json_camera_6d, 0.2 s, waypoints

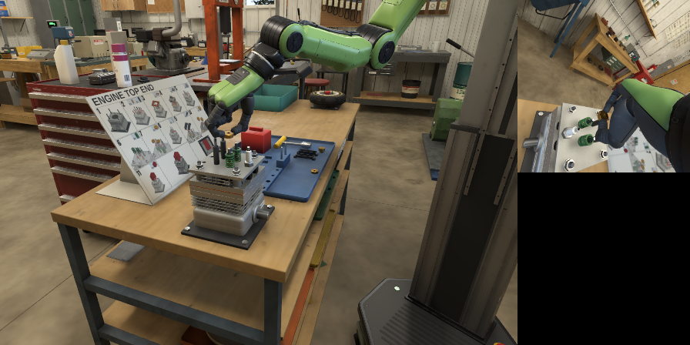R -66 -72 658, -20 82 54, -78 20 -59, 7, tips 17 31 107, 18 61 108, 6 45 64, -10 42 58. Base. Camera 1240, -1 -91 -42
{"arm": {"position": [-0.066, -0.072, 0.658], "rotation": [0.589, 0.538, -0.603, -0.783, 0.196, -0.591], "gripper": 0.007, "thumb": [0.017, 0.031, 0.107], "index": [0.018, 0.061, 0.108], "middle": [0.006, 0.045, 0.064], "ring": [-0.010, 0.042, 0.058]}, "base": [0.000, 0.000, 0.000]}

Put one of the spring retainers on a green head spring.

{"arm": {"position": [-0.066, -0.058, 0.664], "rotation": [0.596, 0.535, -0.599, -0.778, 0.198, -0.597], "gripper": 0.000, "thumb": [0.017, 0.034, 0.105], "index": [0.019, 0.056, 0.106], "middle": [0.006, 0.045, 0.064], "ring": [-0.010, 0.042, 0.058]}, "base": [0.000, 0.000, 0.000]}
